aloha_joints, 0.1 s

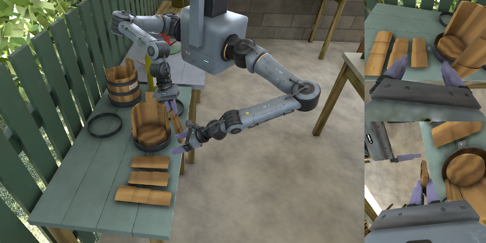R joints 107 3 -97 99 -64 18 -25, 386 130 232, -7 28 -96, 57 -78 -27, 13. L joints 65 82 -89 122 -21 7 -115, 462 233 143, 45 -68 -58, -84 -54 -2, 87. Torso joints 487. Base. Camera 988 820 970, -52 -54 -66, -72 70 -1
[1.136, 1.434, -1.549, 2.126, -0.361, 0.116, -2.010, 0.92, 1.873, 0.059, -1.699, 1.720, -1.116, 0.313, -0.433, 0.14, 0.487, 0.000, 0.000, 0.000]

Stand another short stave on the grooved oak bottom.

[1.181, 1.245, -1.552, 2.040, -0.494, -0.038, -1.903, 0.92, 1.912, 0.044, -1.711, 1.756, -1.172, 0.324, -0.425, 0.00, 0.487, 0.000, 0.000, 0.000]
